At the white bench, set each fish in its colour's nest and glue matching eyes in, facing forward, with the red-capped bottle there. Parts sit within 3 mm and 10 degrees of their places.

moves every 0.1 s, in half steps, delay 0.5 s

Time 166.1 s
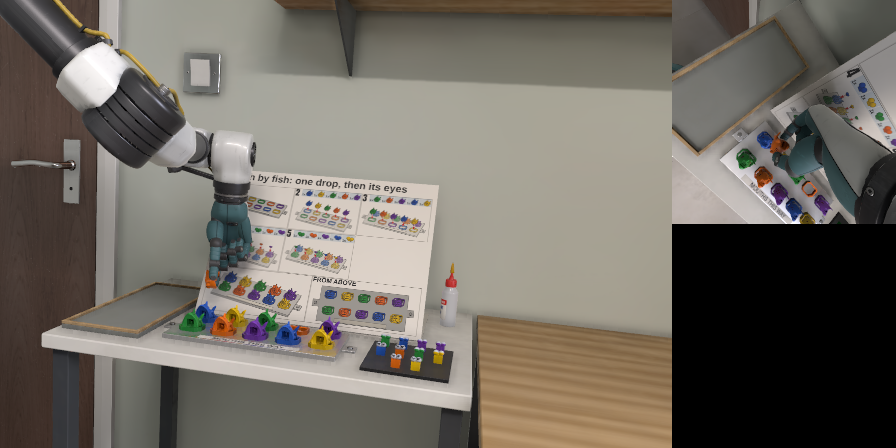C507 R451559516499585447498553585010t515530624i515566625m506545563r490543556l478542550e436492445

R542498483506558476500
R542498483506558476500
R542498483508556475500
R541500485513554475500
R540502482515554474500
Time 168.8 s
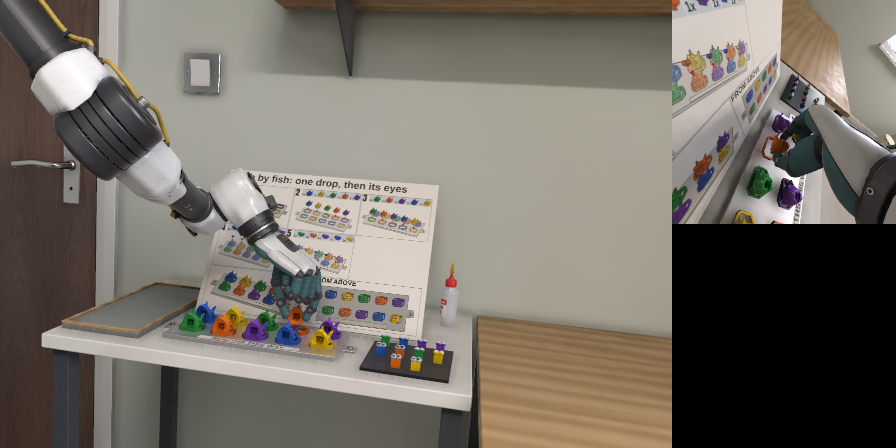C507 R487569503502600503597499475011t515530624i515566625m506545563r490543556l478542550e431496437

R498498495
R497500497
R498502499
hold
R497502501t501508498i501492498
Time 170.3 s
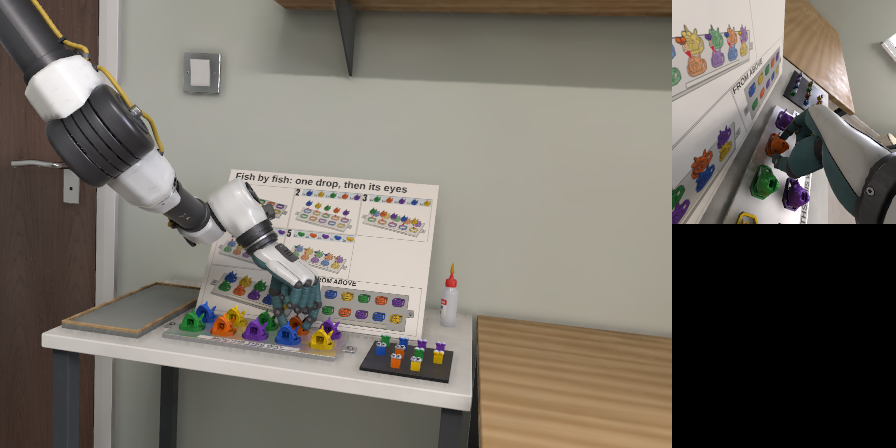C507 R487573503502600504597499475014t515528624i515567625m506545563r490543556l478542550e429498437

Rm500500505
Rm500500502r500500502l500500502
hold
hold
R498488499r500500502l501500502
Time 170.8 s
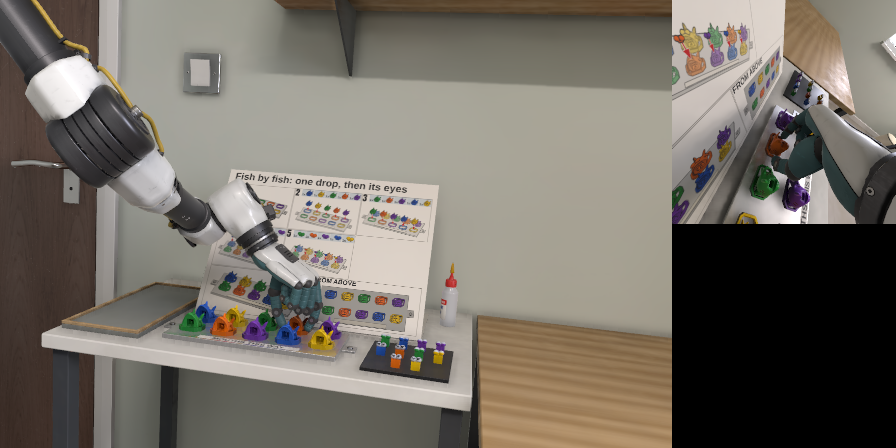C507 R487573503502600503597499475019t515524624i515571626m506544567r490542558l478541552e429499437

R498476499m500500501
R500456500
R500438500502500501500i500501500m500500502r500500502l500500501
R499422502l500500501
R497416501m500500502l500500501
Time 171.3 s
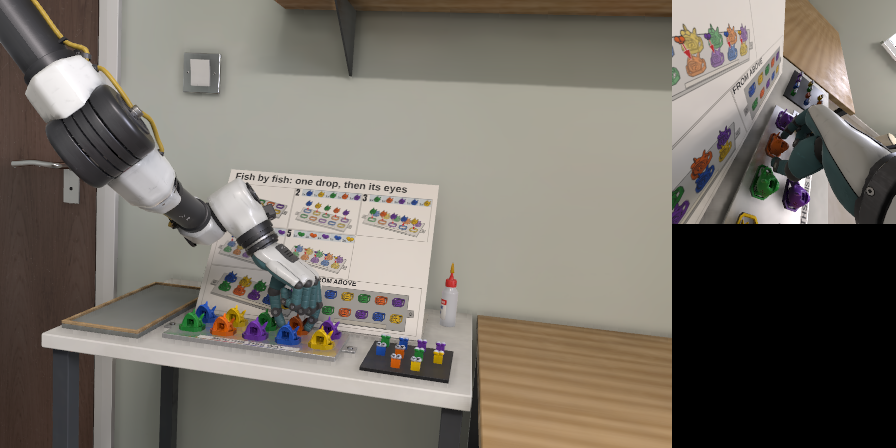C507 R487573503502600504597499475019t514523624i515571626m506543571r490541562l478540556e429499437

R497432501498500499500r500499501l501500501
R497454501m500501501
R497476501
Rr500500501
hold
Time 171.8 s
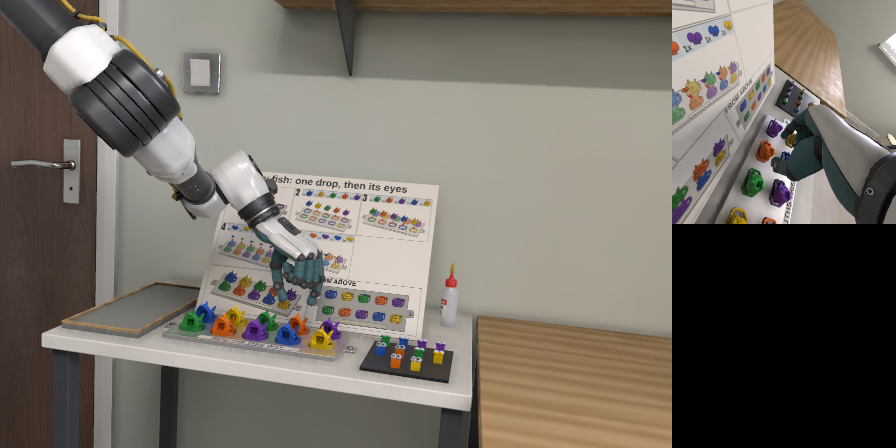C507 R488559503502600505597499475020t514523624i515572626m506543573r490541565l478540558e437488433

hold
B498499501
B494495504
R498496499 B487490509
B481486513
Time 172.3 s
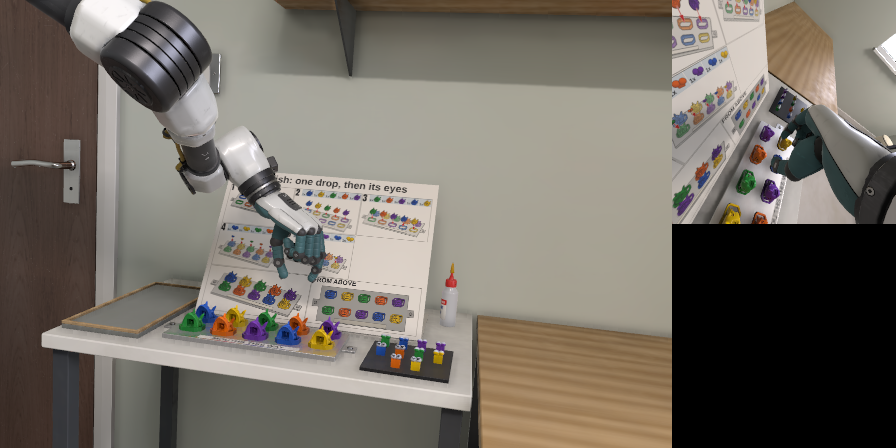C507 R487551503502600504597499475020t514523624i515572626m506544574r490541566l479540559e446475432

B475482517
R501496494500500500500 B472479519
B469476521
B469476521
B469477521
B472479519
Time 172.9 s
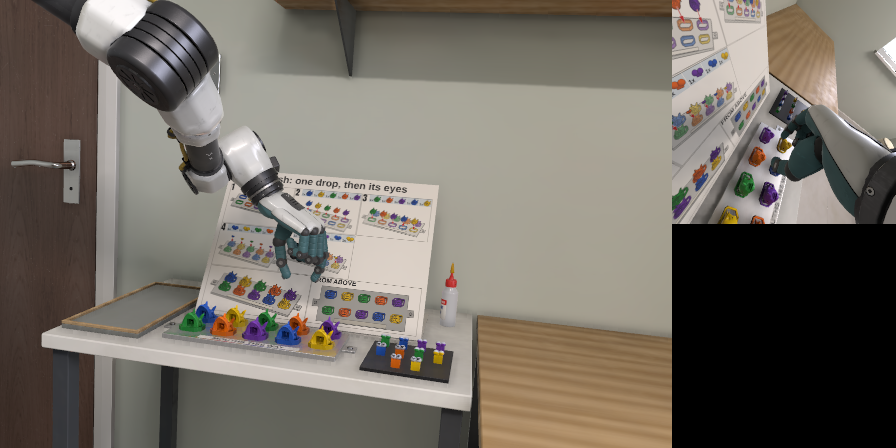C507 R488551503502600504597499477020t514523624i515572626m506544574r490541566l479540559e450475430

B475481518
B480484514
B486489510
B492494505
hold
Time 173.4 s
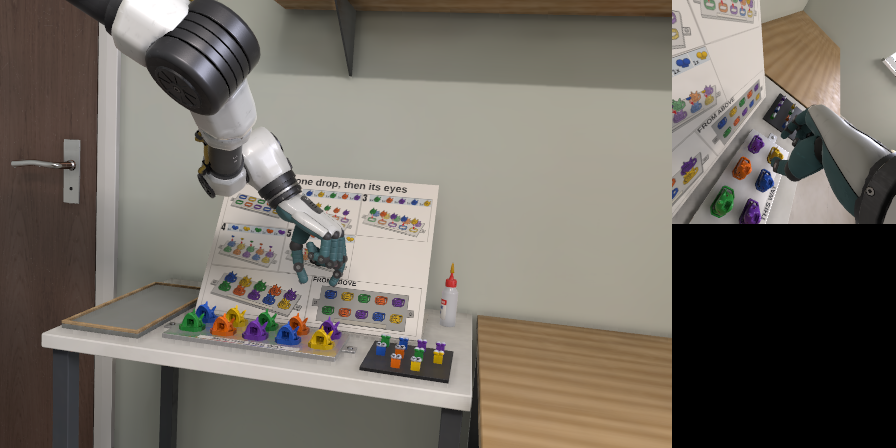C507 R497552497502600504599499485020t514523624i515572626m506544574r490541566l479540559e463475423

B499498500
B498494501
B496491502
B494487503
B493484504
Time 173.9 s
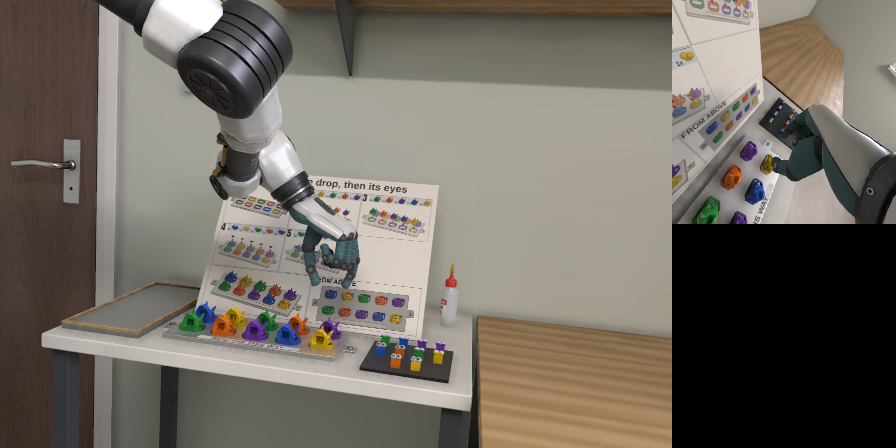C507 R501551495501600504599499490020t514523624i515572626m506544574r490541566l479540559e471475419

B492481504
B490479504
B489476505
B489474506
B488471506
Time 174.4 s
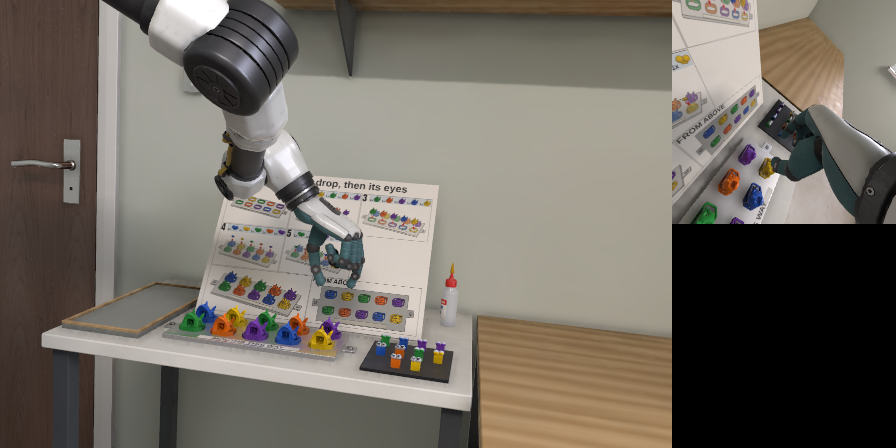C507 R504551495502600504600499490020t514523624i515572626m506544574r490541566l479540559e474475418

B486469506
B486468506
B485466507
B484464508
B484463508
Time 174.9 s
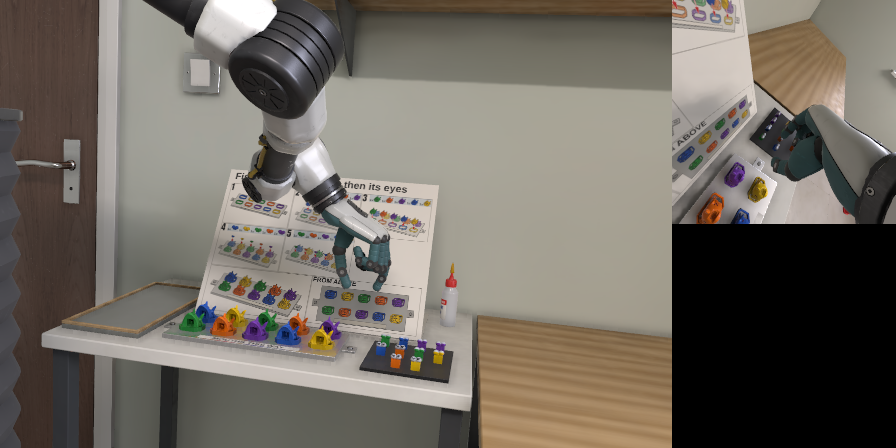C507 R515551493502600504600499492020t514523624i515572626m506544574r490541566l479540559e487475416

B484463508
B483462508
B483461508
B484461508
B484462508
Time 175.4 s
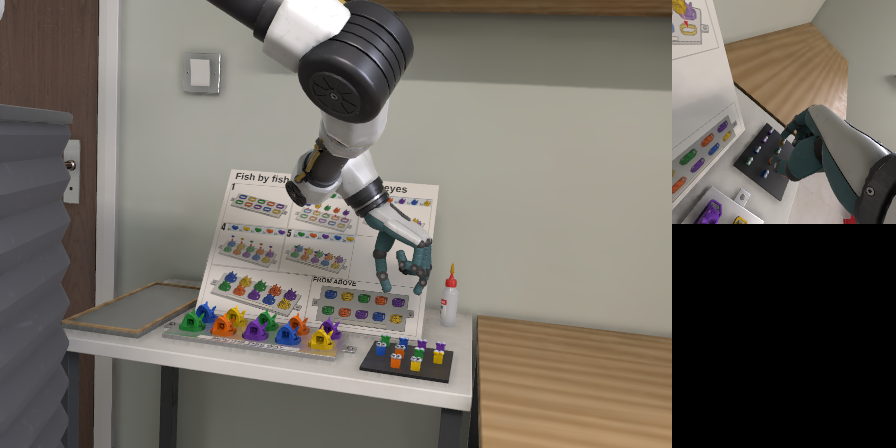C507 R532551491501600504600499495020t514523624i515572626m506544574r490541566l479540559e506475414

B483463508
B483462508
B484464507
B485465507
B486466507
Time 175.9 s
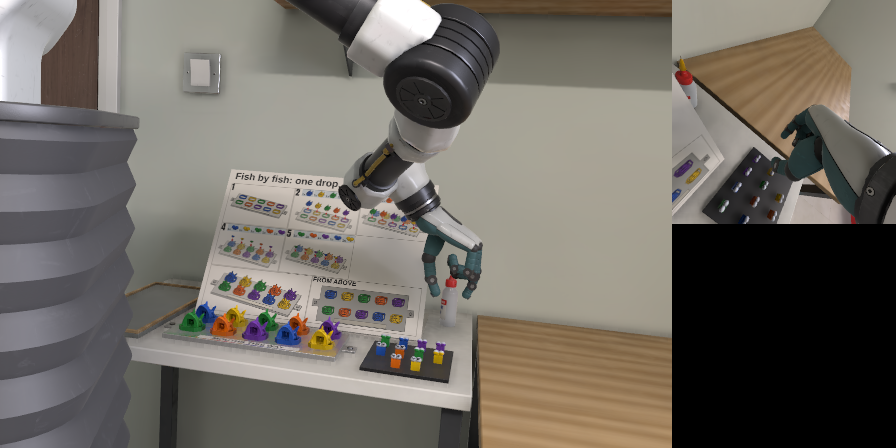C507 R551551490501600504600499498020t514523624i515572626m506544574r490541566l479540559e527475412

B486468507
B487471506
B488473506
B489474505
B490477505
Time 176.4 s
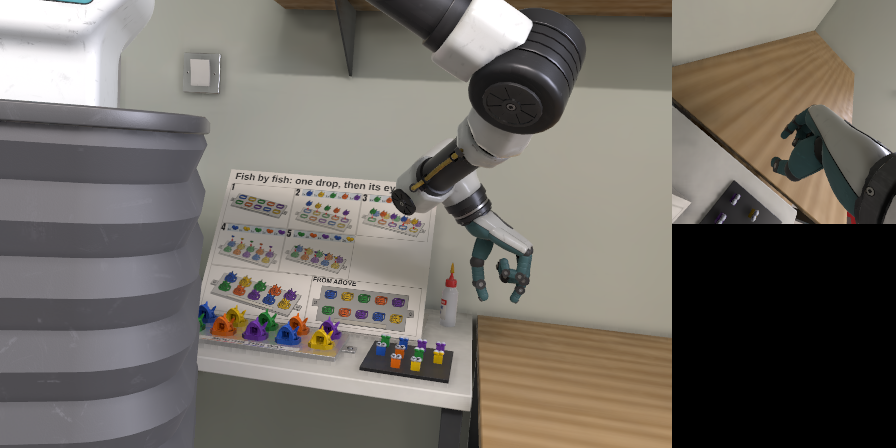C507 R570551489501600504600499501020t514523624i515572626m506544574r490541566l479540559e548475410

B491480504
B493483503
B494486503
B495489503
B496492502
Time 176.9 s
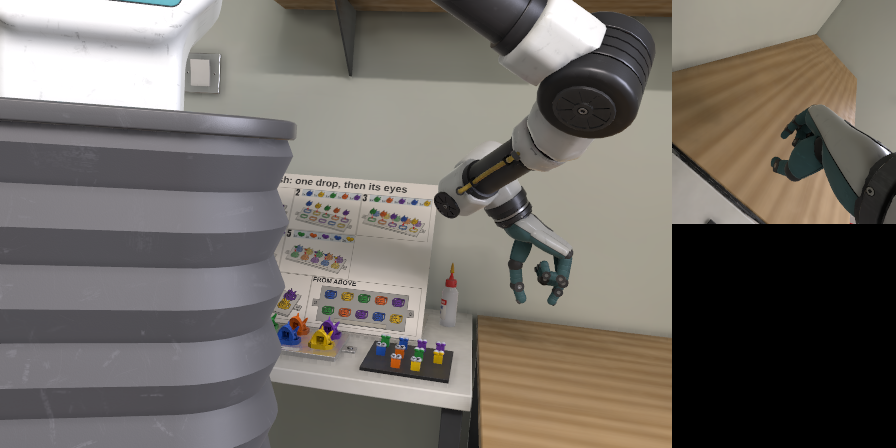C507 R584551488501600504600499503020t514523624i515572626m506544574r490541566l479540559e565475409

hold
B499499500
hold
hold
hold
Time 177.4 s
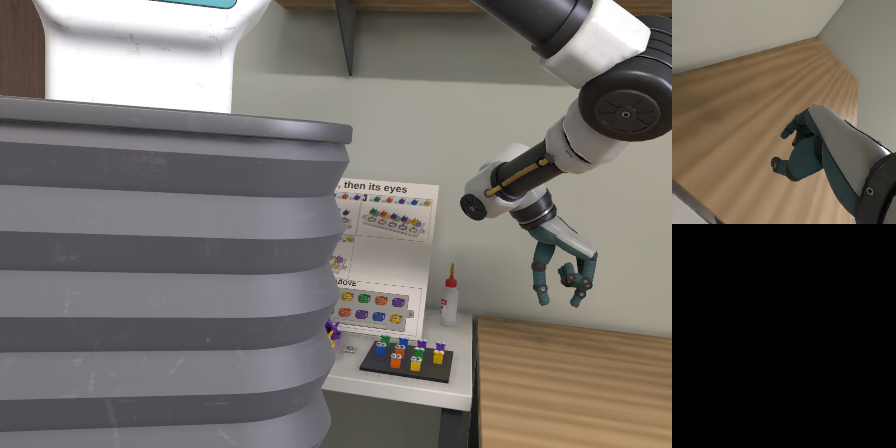C507 R592551488501600504600499504020t514523624i515572626m506544574r490541566l479540559e574475409

R497500507498494506500t501497501i500502500
R491502516495488513500t501494501i500505500
R485504531490476524500
R478506541490466533500t500497500
R473506547494460539500
